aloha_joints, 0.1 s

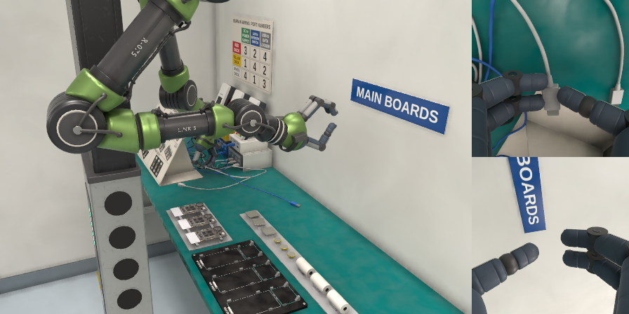R joints 1 -51 142 -2 -30 2, 388 -230 1263, 98 -4 20, -20 1 98, 21, tips 0 -20 129, 12 18 131, -12 19 131. L joints 47 11 61 -13 -109 -20, 304 495 854, 0 0 -100, -89 -45 0, 9, tips 0 15 128, 12 -11 130, -12 -12 130. Torso joints 842. Base. Camera -212 -1031 1557, 37 85 -38, 92 -39 0
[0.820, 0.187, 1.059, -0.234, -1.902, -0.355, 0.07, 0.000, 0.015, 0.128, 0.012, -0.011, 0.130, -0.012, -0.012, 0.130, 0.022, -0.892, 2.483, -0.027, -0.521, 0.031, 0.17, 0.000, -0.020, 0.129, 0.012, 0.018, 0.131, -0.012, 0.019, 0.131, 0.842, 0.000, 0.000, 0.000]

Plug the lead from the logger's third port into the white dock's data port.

[0.790, 0.195, 0.987, -0.195, -1.852, -0.288, 0.00, 0.000, 0.010, 0.126, 0.012, -0.007, 0.128, -0.012, -0.008, 0.128, 0.023, -0.892, 2.483, -0.025, -0.521, 0.029, 0.17, 0.000, -0.020, 0.129, 0.012, 0.018, 0.131, -0.012, 0.019, 0.131, 0.842, 0.000, 0.000, 0.000]
